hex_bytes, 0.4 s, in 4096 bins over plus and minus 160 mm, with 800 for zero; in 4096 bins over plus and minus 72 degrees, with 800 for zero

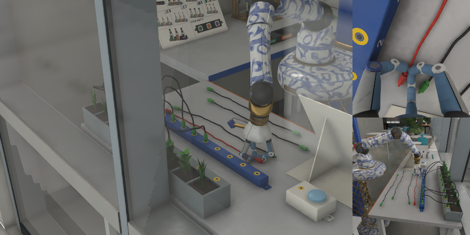R 211 1015 1594, -6 100 8, 81 0 59, 3, tips 0 -15 131, 1 1 131, -9 6 129. Base. Camera 1013, -2 47 88, 100 5 0

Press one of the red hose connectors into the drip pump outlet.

81280075B800800800FFF8007E38188278178357CF81E82C800800800
